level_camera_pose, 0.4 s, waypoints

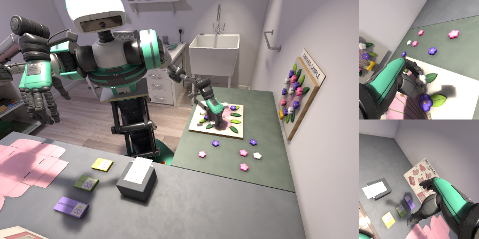R -380 276 408, 0 100 0, 19 0 -98, 96, tips 15 -12 123, 21 106 124, 4 106 125, -13 107 122, -28 104 102. L 145 624 694, -1 100 0, -61 0 79, 29, tips 14 -25 124, 24 -68 125, 6 -69 125, -11 -43 56, -22 -42 51. Base. Camera 667, -4 65 76, 100 7 0
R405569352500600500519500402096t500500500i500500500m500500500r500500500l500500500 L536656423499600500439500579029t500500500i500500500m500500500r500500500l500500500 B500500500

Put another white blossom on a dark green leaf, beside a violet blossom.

L536656423499600500439499579034t500503500i500497500m500497500l501501501
